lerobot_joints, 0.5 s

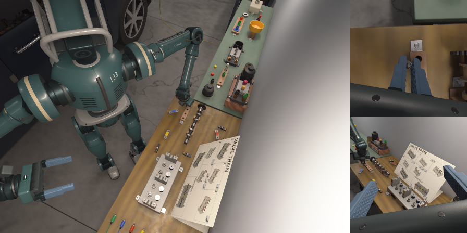R joints 10 72 9 118 -36 61 -77, 380 -218 1251, 20 96 -18, 92 -12 38, 110. L joints 50 99 -109 130 37 -67 -19, 140 484 855, -13 40 -91, 95 30 0, 9. Torso joints 478. Base. Camera 687 -89 1903, -40 36 -84, 55 83 9
{"right_j1.pos": 9.7, "right_j2.pos": 72.1, "right_j3.pos": 8.8, "right_j4.pos": 118.5, "right_j5.pos": -36.0, "right_j6.pos": 60.9, "right_j7.pos": -76.9, "right_grip.pos": 100, "left_j1.pos": 50.0, "left_j2.pos": 99.4, "left_j3.pos": -108.9, "left_j4.pos": 130.0, "left_j5.pos": 37.2, "left_j6.pos": -67.4, "left_j7.pos": -18.6, "left_grip.pos": 9, "t1.pos": 477.9, "forward.pos": 0.0, "left.pos": 0.0, "turn_left.pos": 0.0}

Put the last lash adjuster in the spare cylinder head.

{"right_j1.pos": 9.4, "right_j2.pos": 72.0, "right_j3.pos": 9.0, "right_j4.pos": 118.5, "right_j5.pos": -36.0, "right_j6.pos": 60.9, "right_j7.pos": -77.0, "right_grip.pos": 100, "left_j1.pos": 54.7, "left_j2.pos": 105.5, "left_j3.pos": -107.7, "left_j4.pos": 135.0, "left_j5.pos": 40.8, "left_j6.pos": -70.9, "left_j7.pos": -24.1, "left_grip.pos": 0, "t1.pos": 478.5, "forward.pos": 0.0, "left.pos": 0.0, "turn_left.pos": 0.0}
